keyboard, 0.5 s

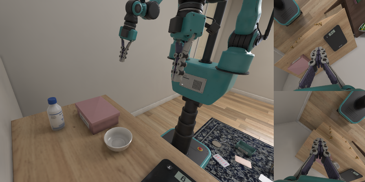R -72 156 745, -20 98 -3, 89 17 -42, 0. L 130 118 373, -5 98 -20, 30 -17 -94, 0. Camera 1269, 3 43 90, 100 -7 0

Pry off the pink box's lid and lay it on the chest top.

R> a46 f28 s50 q17 j8 L> a62 f40 w10 k8 e18 j1
